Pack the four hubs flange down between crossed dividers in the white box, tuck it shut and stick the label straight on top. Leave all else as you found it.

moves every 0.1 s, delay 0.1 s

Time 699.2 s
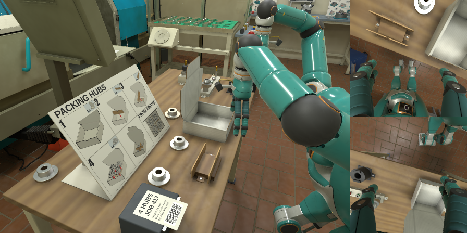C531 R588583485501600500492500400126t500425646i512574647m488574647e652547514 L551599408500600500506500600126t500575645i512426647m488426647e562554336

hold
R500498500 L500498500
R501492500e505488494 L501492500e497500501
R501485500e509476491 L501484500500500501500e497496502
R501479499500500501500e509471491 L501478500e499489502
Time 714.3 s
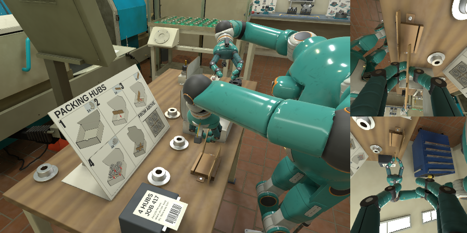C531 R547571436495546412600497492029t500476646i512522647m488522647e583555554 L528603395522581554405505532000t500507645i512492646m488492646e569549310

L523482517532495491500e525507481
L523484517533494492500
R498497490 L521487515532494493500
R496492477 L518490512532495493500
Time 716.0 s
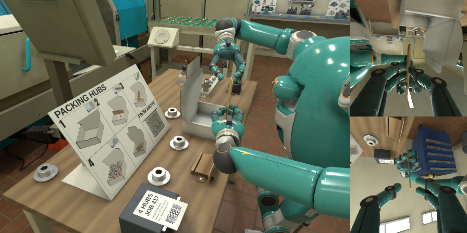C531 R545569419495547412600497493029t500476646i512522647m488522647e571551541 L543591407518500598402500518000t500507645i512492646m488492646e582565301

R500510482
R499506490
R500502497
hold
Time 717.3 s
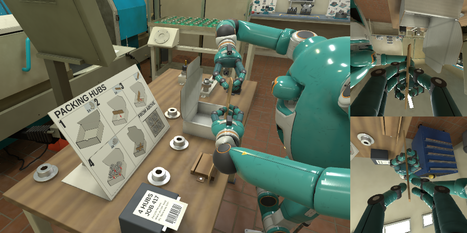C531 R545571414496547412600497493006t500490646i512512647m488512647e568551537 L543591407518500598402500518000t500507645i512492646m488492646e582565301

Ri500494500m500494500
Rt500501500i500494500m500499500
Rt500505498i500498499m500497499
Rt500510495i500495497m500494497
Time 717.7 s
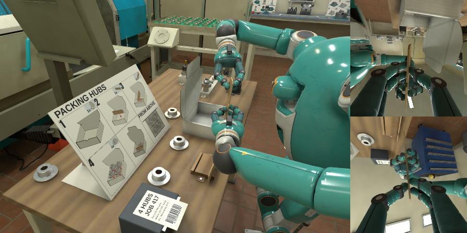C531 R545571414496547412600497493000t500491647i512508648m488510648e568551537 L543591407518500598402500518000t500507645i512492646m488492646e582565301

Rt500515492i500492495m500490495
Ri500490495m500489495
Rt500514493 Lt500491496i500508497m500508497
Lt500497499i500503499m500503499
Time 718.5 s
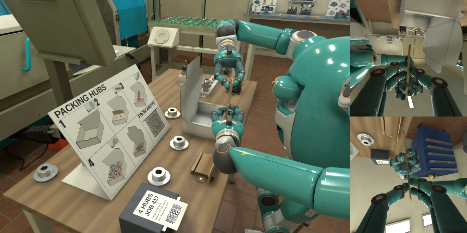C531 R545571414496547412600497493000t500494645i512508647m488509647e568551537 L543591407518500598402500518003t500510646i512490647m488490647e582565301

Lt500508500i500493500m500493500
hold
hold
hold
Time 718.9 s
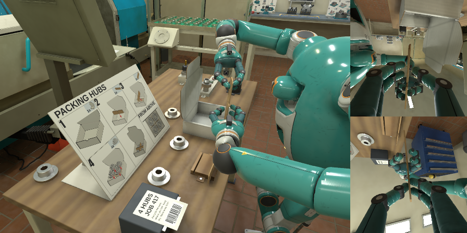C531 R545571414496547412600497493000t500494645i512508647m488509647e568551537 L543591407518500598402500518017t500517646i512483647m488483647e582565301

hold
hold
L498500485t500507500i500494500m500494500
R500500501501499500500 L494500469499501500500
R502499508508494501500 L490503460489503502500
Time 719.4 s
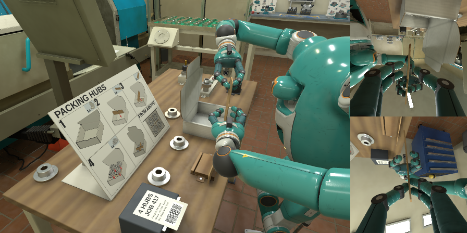C531 R545571414496548412600497494000t500494645i512508647m488509647e568551537 L542591401519501598402500519026t500522646i512479647m488479647e585563299

R504500517515488501500 L487507458477506504500
R508504521520484502500 L485513462471507505500
R511511521523482503500 L483521469469507506500
R511516519524481504500 L482526474468508507500
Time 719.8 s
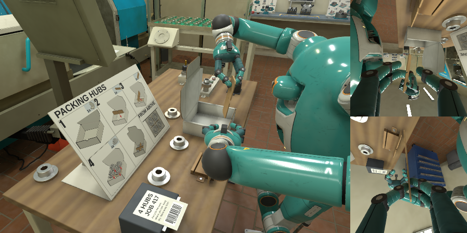C531 R549574423512571430599499516000t500494645i512508647m488509647e566546533 L536598384526541587404502528030t500524646i512477647m488477647e585554300

R511519516524481506500 L482529480469508508500
R510519515524481508500 L484531485469507510500
R508517514524481509500 L488531490469507510500e480495512
R506515512523482510500 L494528497472507510500
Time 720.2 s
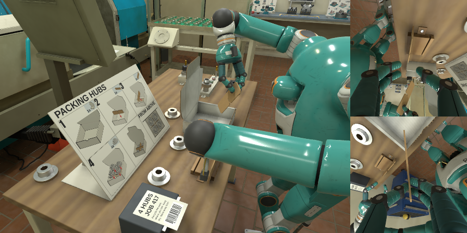C531 R553582431519592464590498543000t500494645i512508647m488509647e562539523 L529612375527579556407505537030t500524646i512477647m488477647e576553305

R504514512523482511500 L498524502476506509500
R503512512522482513500 L499514502486503506500
R502511513520481514500
R502511513519481515500e501482479
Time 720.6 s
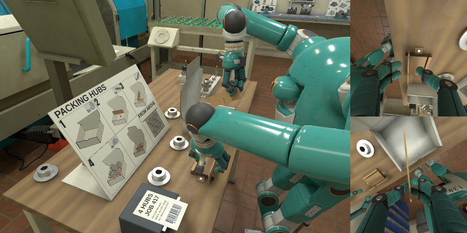C531 R554588438505600501575496566000t500494645i512508647m488509647e560531512 L528619375522591535409506541030t500524646i512477647m488477647e572553308

R503512514518481516500
R503512514516480517500
R503513513514480518500
R503511509512482517500
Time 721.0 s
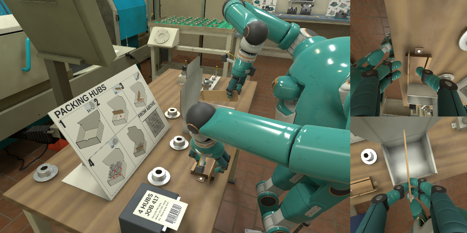C531 R554593444476594522553493585000t500494645i512508647m488509647e561525505 L528619375522591535409506541030t500524646i512477647m488477647e572553308

R503508505509485514500
R502504502505491508500
hold
hold
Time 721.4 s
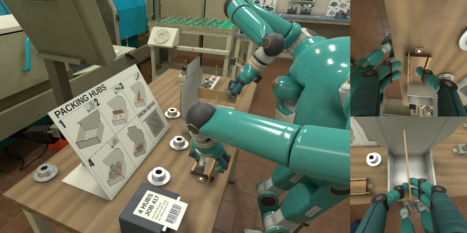C531 R555595446460588526541492591000t500494645i512508647m488509647e561523501 L528619375521591535409506541030t500524646i512477647m488477647e572553308

Rt500513494i500489495
hold
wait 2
L503511505
L506522509
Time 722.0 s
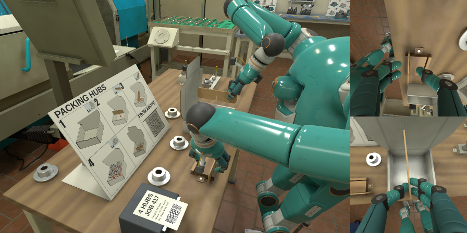C531 R555595446460588526541492591000t500494646i512508646m488509647e561523501 L528619376521591535409505541030t500524646i512477647m488477647e572554308

L507525509
R500500500500500501500 L505520508
L503511505
hold
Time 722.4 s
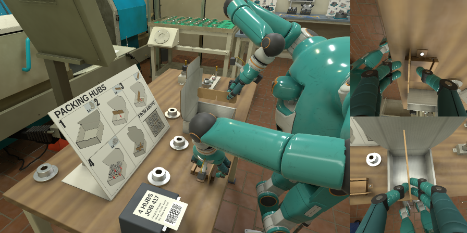C531 R555595446460588526541492591000t500494646i512508646m488509647e561523501 L531629379522591535409506541030t500524646i512477647m488477647e570558309

hold
Lt500495500i500505500m500505500
Lt500494500
Lt500494500i500505500m500506500
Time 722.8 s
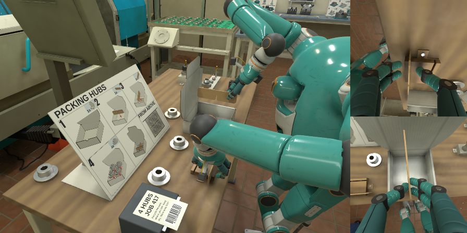C531 R555595446459588526541492591000t500494646i512508646m488509647e561523501 L531629379521591535409506541023t500521646i512480647m488480647e570558308

Lt500494500i500505500m500506500
Lt500494500i500505500m500506500
Lt500494500i500505500m500506500
Lt500494500i500506500m500506500
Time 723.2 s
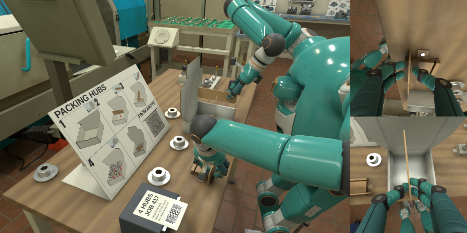C531 R555595446459588526541492591000t500494646i512508646m488509647e561523501 L531629379521591535409505541010t500514646i512486647m488487647e570557308

Lt500494500i500506500m500506500
Lt500494500i500506500m500506500
Lt500495500i500506500m500506500
Lt500498499i500501499m500502499
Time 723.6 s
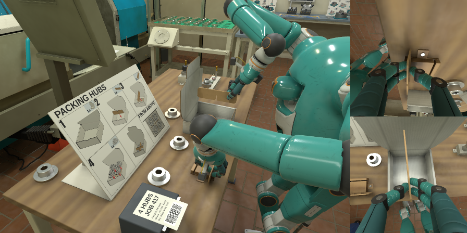C531 R555595446459588526541492591000t500494646i512508646m488509647e561523501 L531629379521591535409505541000t500509647i512492647m488492648e570557308

Lt500494497i500504498m500505497
L500501500t500489494i500507496m500509495
Lt500486493i500509496m500511495
hold
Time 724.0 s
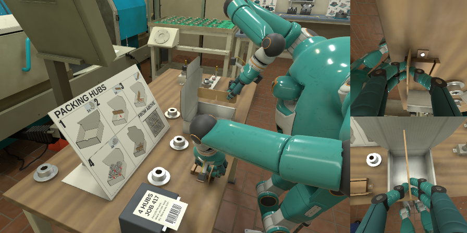C531 R555595446459588526541492591000t500494646i512508646m488509647e561523501 L531629380521591535409505541000t500508645i512493646m488492647e570558309

Li500509496
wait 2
L500486500
L500471500
L501463500
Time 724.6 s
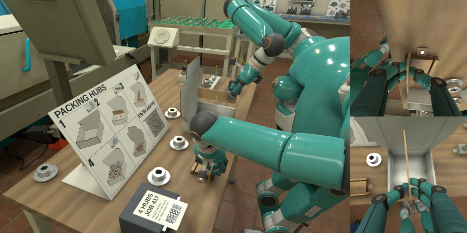C531 R555595446459588526541492591000t500494646i512508646m488509647e561523501 L531623380521591535409505541000t500508645i512493646m488492647e571555308

L501463503
L500468515
L500478528
L500488539
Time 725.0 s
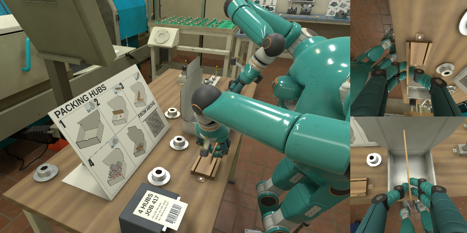C531 R555595446459588526541492591000t500494646i512508646m488509647e561523501 L531609386521591535409505541000t500508645i512493646m488492647e569551310

L500497545
L501501546e472504526
L501501546500500500500e473502528
L500501546
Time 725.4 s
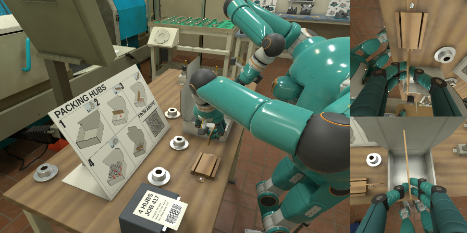C531 R555596446460588526541492591000t500494646i512508646m488509647e560524501 L531609406522591535409506541000t500508645i512493646m488492647e556553322

L500500546
L503502544
L506502542
L509502537
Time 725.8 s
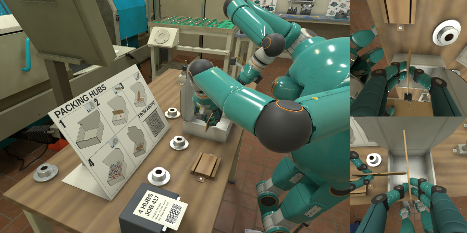C531 R555595446459588526541492591000t500494646i512508646m488509647e561524501 L533610426522591535409506541000t500508645i512493646m488492647e547556336

L511502534500500500500
L512503530
L511503526
L507502515
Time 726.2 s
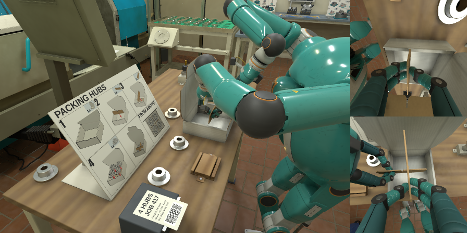C531 R555595446459588526541492591000t500494646i512508646m488509647e561524501 L538611440522591535409506541000t500508645i512493646m488492647e542557347

hold
hold
hold
hold
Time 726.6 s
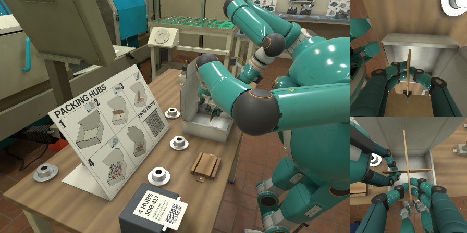C531 R555595446459588526541492591000t500494646i512508646m488509647e561524501 L538611441522591535409506541000t500508645i512493646m488492647e542557348

L500500501
hold
hold
hold
R502505500499502501500 L500500500499500498500
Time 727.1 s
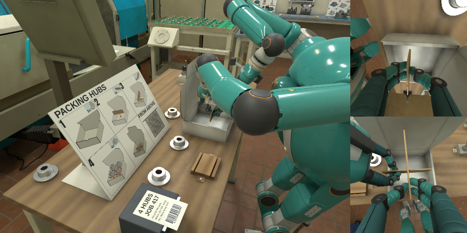C531 R555596446459588526542493591000t500494646i512508646m488509647e561524501 L538611441522591535409506541000t500508645i512493646m488492647e542557348

R503510500498503501500t500512495m500488495 L500500500498500495500
R502512500
R501511500
R500509500500500501500e499502497
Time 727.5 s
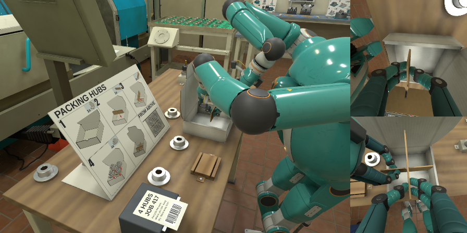C531 R555600446459588525544494590000t500494646i512508646m488509647e559526500 L538611441526591533409510541000t500508645i512493646m488492647e541557349

R500508500
R500509500
R500512500
R500513500
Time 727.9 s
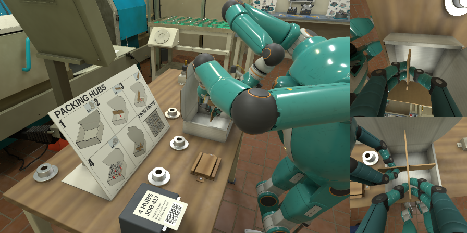C531 R555604446459587525544495590000t500494646i512508646m488509647e558528498 L538611441526591533409510541000t500508645i512493646m488492647e541557349

R500514500
R500513500
R500511500
R500509500
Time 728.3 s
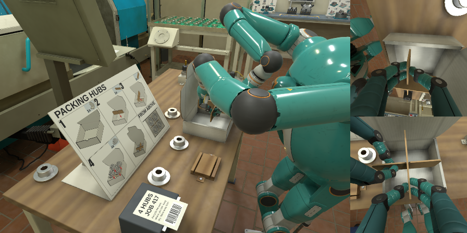C531 R555610446459587525544495590000t500494646i512508646m488509647e557532497 L538611441526591533409510541000t500508645i512493646m488492647e541557349

R500507500
hold
R500501500
hold
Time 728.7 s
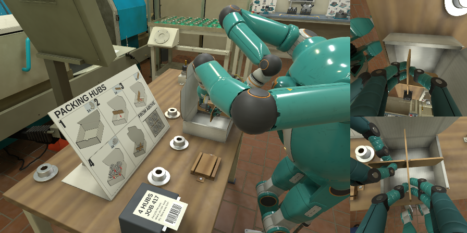C531 R555612446458587525543495590000t500494646i512508646m488509647e557533497 L538611441525591533409510541000t500508645i512493646m488492647e541557349

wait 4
Rt500506497i500495498m500494498
Rt500499500i500499500m500499500
Rt500498500i500501500m500501500
Rt500498500i500503500m500503500
Rt500497500i500504500m500504500
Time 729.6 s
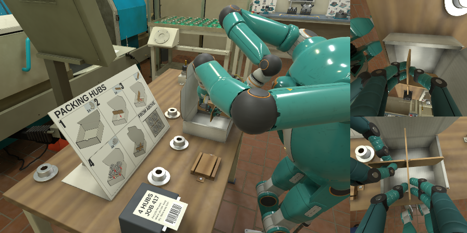C531 R555612446459587525543495590003t500491646i512510647m488511647e557533497 L538611441525591533409510541000t500508645i512493646m488492647e541557349

Rt500491500i500508500m500508500
Ri500506500m500505500
Rt500495499i500503500
hold
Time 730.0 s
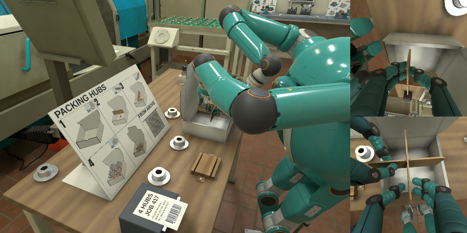C531 R555612446459587525543495590016t500483646i512516647m488516647e557533497 L538611441526591533409510541000t500508645i512493646m488492647e541557349

hold
R502493499t500495500i500504500m500504500
R507479497m500504499
R506472504499500498500t500493500i500507500m500507499 L498501503i500508497m500511495
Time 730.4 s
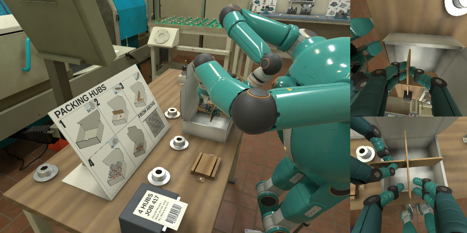C531 R557608445459587525543495590022t500480646i512519647m488519647e557530497 L538611441526591533409510541000t500508645i512493646m488492647e541557349

R500474519496500493500t500487500i500514500m500514500 L495503510501500499500
R493479536494500491500t500482500i500519500m500519500e517492562 L493506515502501499500
R489485550495500491500e525498572 L493509515502501499500
R488488557496500492500e534502575 L495513510
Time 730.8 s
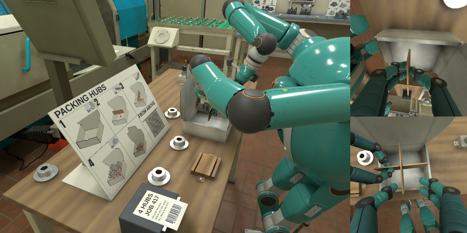C531 R555598460469593519543496590055t500463646i512535647m488535647e565527521 L536613446527590535410511542000t500508645i512492646m488493647e540560354

R488489559496500493500 L498518504
R489491560496500493500 L500522500
R488491560497500494500 L499522500
R487491561497500494500 L500521500
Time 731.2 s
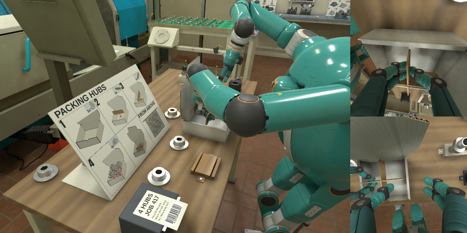C531 R550594485479597512543498590062t500460646i512539647m488539646e585530549 L535622447527589535410511542000t500508645i512492646m488493647e540565355

R488492560497500494500 L500517500
R489492559497500493500e541504525 L500513500
R488492559496500492500e535502518 L500512499
R489493553495500492500e524503511 L500508499
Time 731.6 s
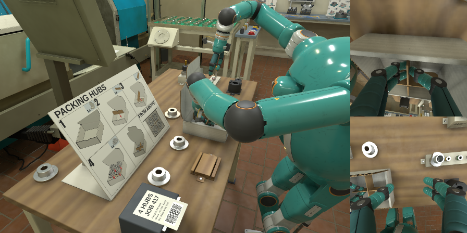C531 R545590512490599506543499590062t500460646i512539647m488539646e604533561 L535629447527589535410511542000t500508645i512492646m488493647e540568356

R491495544495500491500 L500504500
R494497529496500493500
R498499512
hold
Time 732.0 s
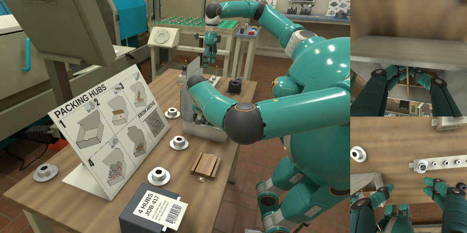C531 R543589525500600499543501590062t500460646i512539647m488539646e608534563 L535630447527590535410511542000t500507645i512492646m488493647e540569356

R500499499501500500500
hold
hold
Lt500493497i500504498m500506498
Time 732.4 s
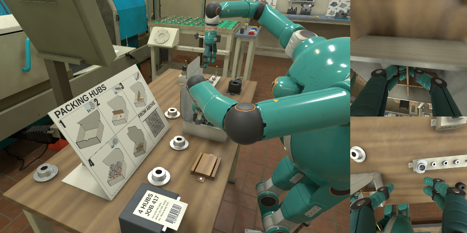C531 R543589525500600500543500590062t500460646i512539647m488539646e608534563 L535630447527590535410511542000t500507645i512492646m488493647e540569356

Lt500501500i500501500m500501500
Lt500502500i500499500m500498500
Lt500503500i500497500m500497500
Lt500503500i500496500m500496500
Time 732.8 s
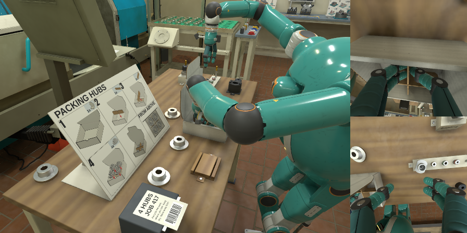C531 R543589525500600500543500590062t500460646i512539647m488539646e608534563 L535630447527589535410511542002t500510646i512491647m488491647e540569356

Lt500507500i500492500m500493500
Li500494500
hold
hold
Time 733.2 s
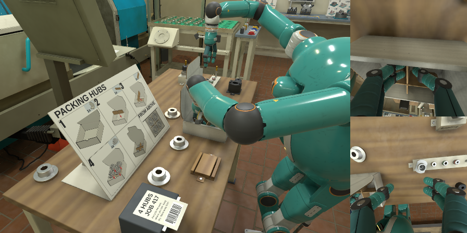C531 R543589525500600500543500590062t500460646i512539647m488539646e608534563 L535630447527589535410511542015t500517646i512484647m488484647e540569356

hold
R496500499500494500500 L499493499t500504500i500496500m500496500
R489499497500483500500 L497482497
R478501493500475500500 L496473495t500507500i500493500m500493500
R464506488499470500500 L497470494498501501500t500514500i500486500m500486500
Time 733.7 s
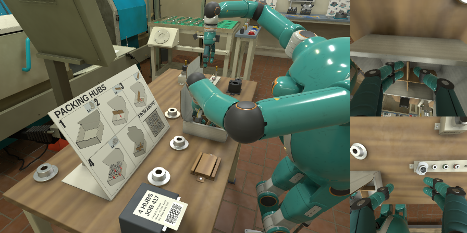C531 R540588524500600500527500596062t500460646i512539647m488539646e602535561 L534625446527590535410511542022t500520646i512481647m488481647e540565354

R454512482499468500500 L494469486495500503500t500519500i500481500m500481500
R450516477500469501500e454509474 L487470472492500506500
R452519471500469502500e456510470 L482475459491500507500
R457521465500469502500e458513467 L480482452492500506500
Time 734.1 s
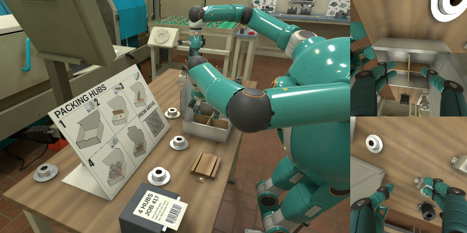C531 R520594515501600499480501598062t500460646i512539647m488539646e583539550 L530611437521594528409508541058t500538646i512463647m488463647e542554349

R463524459500468501500e461515465 L478488448492500506500
R471526454500468501500 L477492447492500506500
R477528450501468502500 L477492446492500506500
R482528450501468502500 L477493447491500506500e514487478
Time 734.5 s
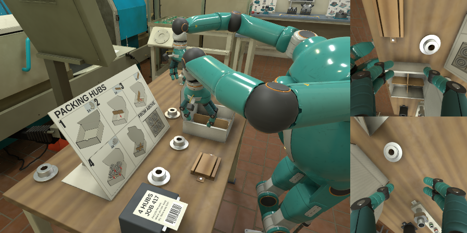C531 R504605497501600499436502576062t500460646i512539647m488539646e566546534 L520606413512598516409504540061t500540646i512461647m488461647e548549336

R486530457501470501500 L480495453490500507500e512487483
R488529470501474500500 L484496463490500508500
R492522483500481500500 L490498476492500506500
R497509495500492501500 L495498491496500503500
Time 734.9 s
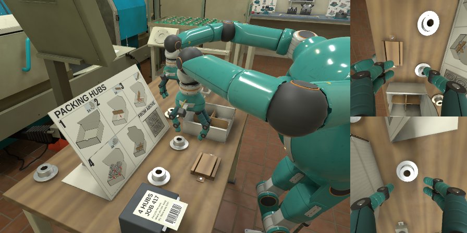C531 R498618480501600500410501543062t500460646i512539647m488539646e559553522 L511604394501600503408500540061t500540646i512461647m488461647e552544330

R500502499
hold
hold
hold
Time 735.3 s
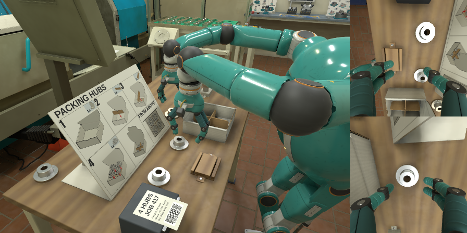C531 R498619479500600500408500539062t500460646i512539647m488539646e559554522 L511604393500600500408500540061t500540646i512461647m488461647e552544330

hold
hold
R501512500
R502525499
R502528499
